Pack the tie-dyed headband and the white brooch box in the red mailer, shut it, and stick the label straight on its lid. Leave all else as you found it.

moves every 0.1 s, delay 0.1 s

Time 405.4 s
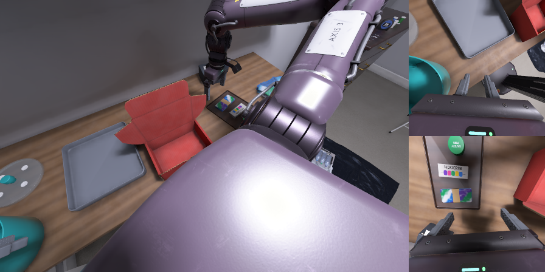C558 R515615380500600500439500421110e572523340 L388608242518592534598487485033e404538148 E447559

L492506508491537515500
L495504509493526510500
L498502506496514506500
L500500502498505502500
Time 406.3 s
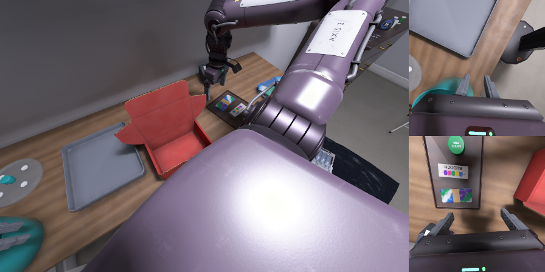C558 R515615380500600500439500421110e573523339 L384611246511598514580500440033e397527167 E447559

L501499498
hold
hold
hold
B498499495
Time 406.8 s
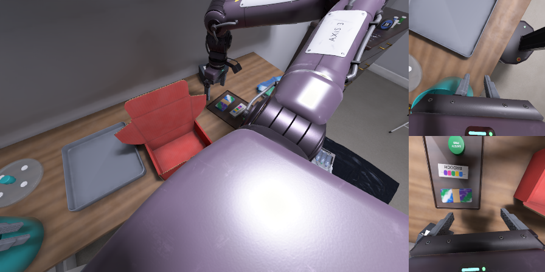C558 R515615380500600500439500421110e573523339 L384611246511598514580500440033e397527166 E447559

B492495482
B484490466
B477485451
B472483441
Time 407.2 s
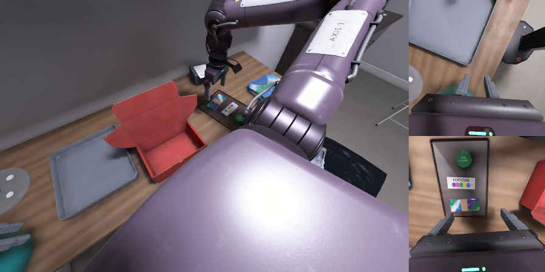C558 R516615380501600500439500421110e571523340 L385611246511598514580499440033e399527164 E447559

B469482435
B469482435
B472483440
B477486450
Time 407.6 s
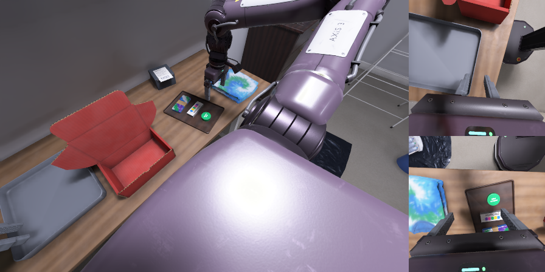C558 R514615380500600500439500421110e568523340 L384611246511599514580500440033e396527163 E447559

B484490463
L498501498 B491495480
hold
hold
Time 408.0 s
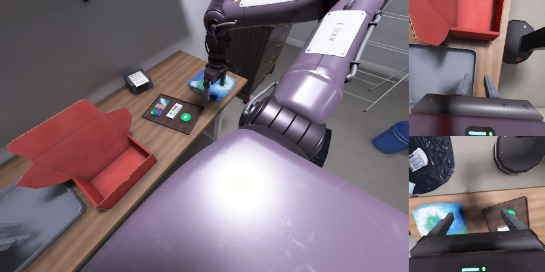C558 R514615380500600500439499421110e571523339 L383611246511599513580500440033e395527166 E447559

hold
hold
hold
hold
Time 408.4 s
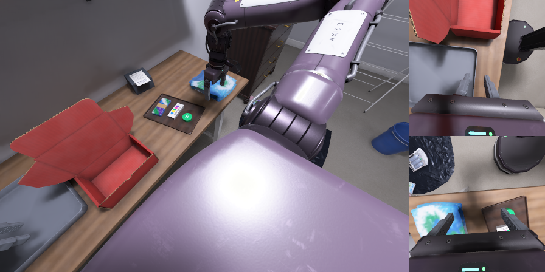C558 R515615380500600500439500421110e573523339 L385611246511598514580499440033e397527166 E447559

hold
hold
hold
R501495498e499496501 L501495499e499495502
